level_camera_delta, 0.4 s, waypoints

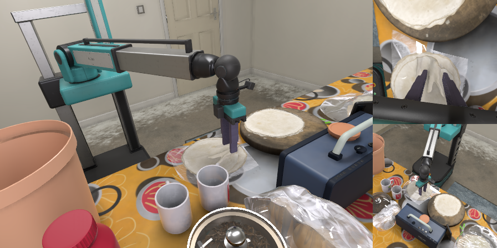R 93 454 617, 0 100 0, 33 0 -94, 42. Camera 1246, -6 50 87, 99 12 0

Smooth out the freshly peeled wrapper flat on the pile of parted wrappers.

R497520498500500500500
